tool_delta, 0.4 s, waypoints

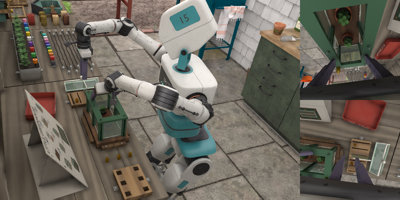R -252 870 1392, -1 100 0, -40 0 92, 34. L -133 907 1272, -25 77 58, -92 0 -40, 100. Base. Camera 1079, 7 58 81, 99 -11 0

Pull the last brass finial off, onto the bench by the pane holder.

R425443490500499500500 L509499509500503500500 B500500500
